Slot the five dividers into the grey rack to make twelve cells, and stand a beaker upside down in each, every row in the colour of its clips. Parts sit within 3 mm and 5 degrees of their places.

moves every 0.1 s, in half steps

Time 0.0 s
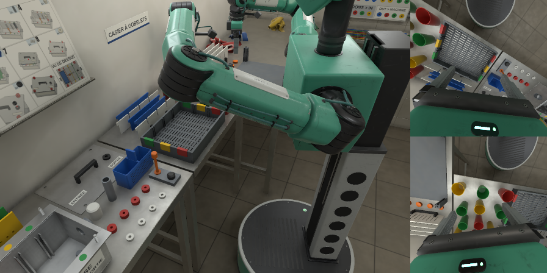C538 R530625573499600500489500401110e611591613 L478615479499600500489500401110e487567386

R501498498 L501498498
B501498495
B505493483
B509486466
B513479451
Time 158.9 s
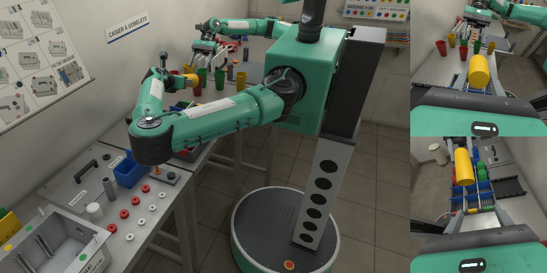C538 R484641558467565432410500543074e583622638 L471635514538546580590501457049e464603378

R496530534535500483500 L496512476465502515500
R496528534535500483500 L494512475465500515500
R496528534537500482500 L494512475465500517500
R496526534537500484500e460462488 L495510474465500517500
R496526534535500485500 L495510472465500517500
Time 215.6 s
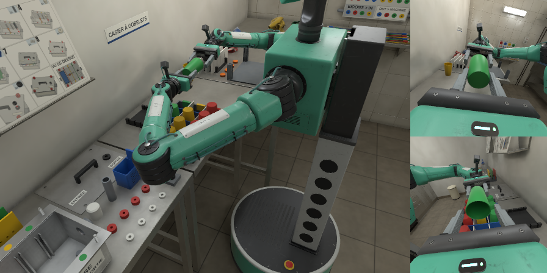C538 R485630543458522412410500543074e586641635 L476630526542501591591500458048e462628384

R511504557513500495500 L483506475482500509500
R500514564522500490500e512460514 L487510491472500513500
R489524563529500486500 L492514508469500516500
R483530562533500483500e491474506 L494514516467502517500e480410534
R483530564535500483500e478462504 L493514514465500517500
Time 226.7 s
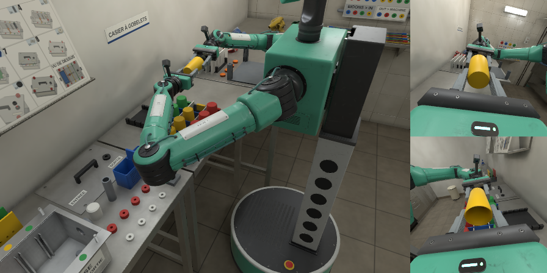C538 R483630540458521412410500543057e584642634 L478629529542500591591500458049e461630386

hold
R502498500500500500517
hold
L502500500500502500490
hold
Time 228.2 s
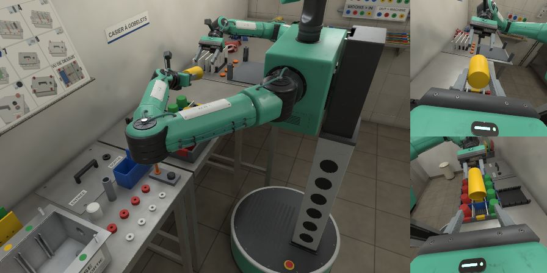C538 R491633556462548421410500543074e593628639 L476633524540530586591501457047e460608384

R526516539537500484500 L509512504465500517500
R527514541537500484500e497456505 L509512504465500517500
R525514541535498483500e497460505 L507512502465500515500
R526514543535498483500 L507514502465500515500
R527514541535500483500 L507512502465500517500
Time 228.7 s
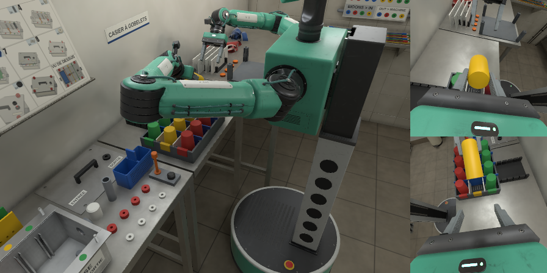C538 R499638568473578444410500543074e593618640 L478637525533564569591500458047e459585396

R527514541535500483500 L507512502467500517500
R527512543535500485500 L507510502467500517500e511426565
R526512543535500485500 L506510500465502517500e512430571
R527510543535500483500 L506508500465502517500e515434573
R527510543535498483500 L506508500467500515500e517440574
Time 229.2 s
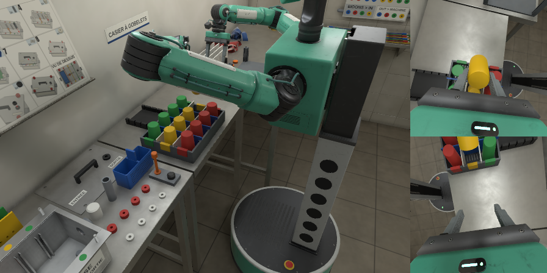C538 R505641578485594469410500543074e591611640 L479640526522585548590501457047e461565413

R526510543535500485500 L506510499467500515500
R524506537531500486500 L506508499467500517500
R523506531528500487500 L506506500467500517500
R516504523520500491500 L506506500465500517500
R510502514513500495500 L506510499467502515500
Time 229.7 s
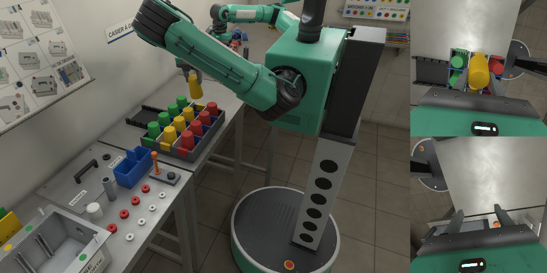C538 R511644589499600497410500543074e588607640 L481643527507599516590500457047e468552433

L504526499472502513500
L503544497480500509500e511496567
L503544495
L501532496499500502500
L501514496
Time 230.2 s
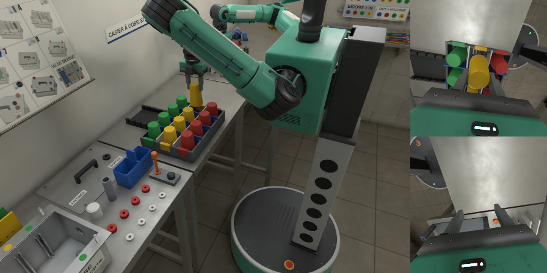C538 R512644591500600500410500543074e588607640 L481652527500600500590500457047e470550447

L501504498
hold
L501498498
hold
hold
L501498496
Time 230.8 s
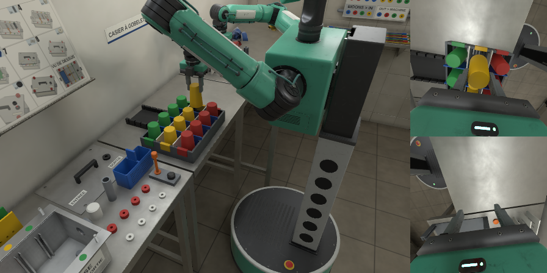C538 R512644590500600500410500543074e588607640 L481653527500600500590500457047e470551447

R499498496 L499498494
hold
R501498496
hold
hold
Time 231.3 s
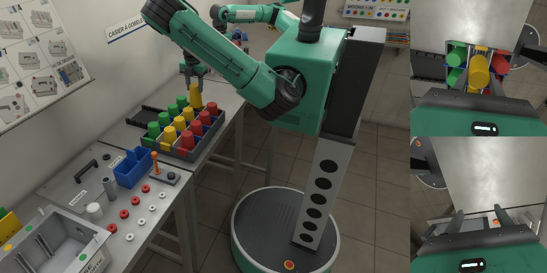C538 R511644590500600500410500543074e588607640 L481653527500600500590500457047e470551447

L504506499
L504518499
L504536499
L502550500500500502500
L501558498
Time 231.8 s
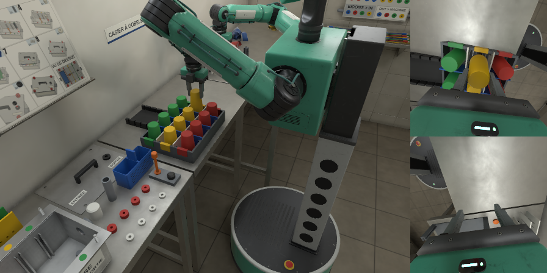C538 R511644590500600500410500543074e588607640 L481662527499600500590501457047e469554451

L501558498e471548518
L501548498e471548509
L500536498e482532511
L501522498e493516512
L501514498e496510507
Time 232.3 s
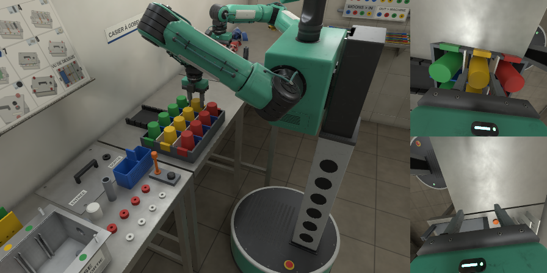C538 R511644590500600500410500543074e588607640 L481673527499600500590501457047e464562454

L501506498
L501500498500500500517
hold
hold
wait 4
L501490498
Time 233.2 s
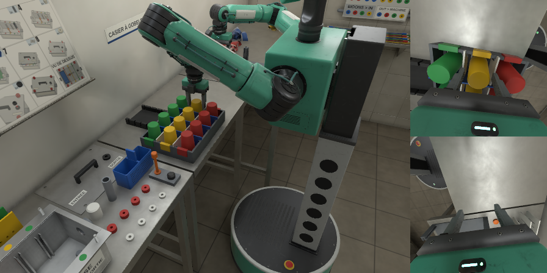C538 R511644590500600500410500543074e588607640 L481673527499600500590501457064e464562455

L501476498
L500456498
L499438496
L501420496
L501410498e516464467
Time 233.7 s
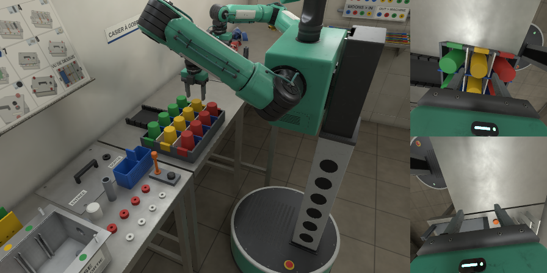C538 R511644590500600500410500543074e588607640 L481663527499600500590501457064e466557449

L500414498e517468471
L500428498e512476476
L501450498e507486486
L501470498e504494493
L501486498e501500498
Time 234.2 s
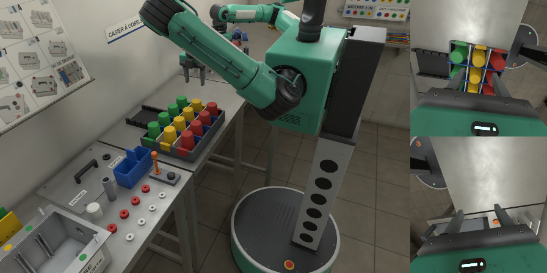C538 R511644590500600500410500543074e588607640 L481644527499600500590501457064e470550443

Le498502500
hold
hold
hold
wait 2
L502500500
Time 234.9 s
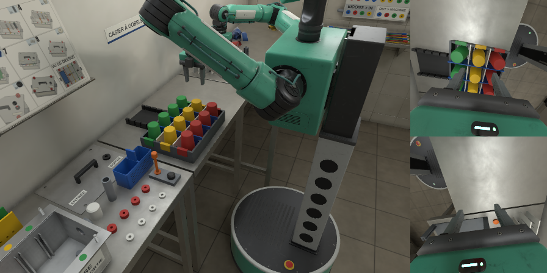C538 R511644590500600500410500543074e588607640 L481644527499600500590501457064e470550443

hold
hold
hold
hold
hold
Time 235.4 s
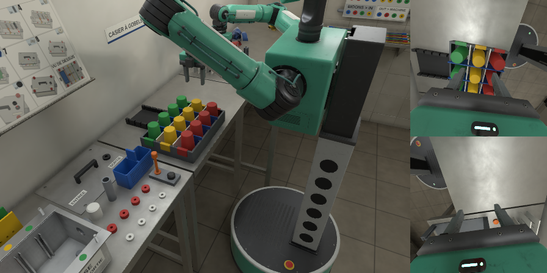C538 R511644590500600500410500543074e588607640 L481644527499600500590501457064e470550443

hold
hold
hold
hold
hold
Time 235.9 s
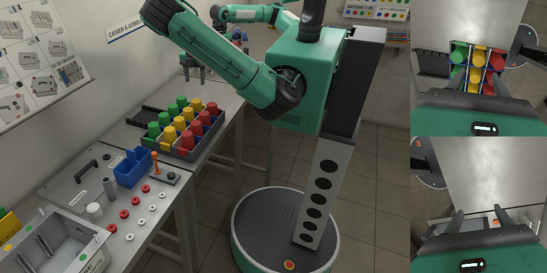C538 R511644590500600500410500543074e588607640 L481644527499600500590501457064e470550443

done
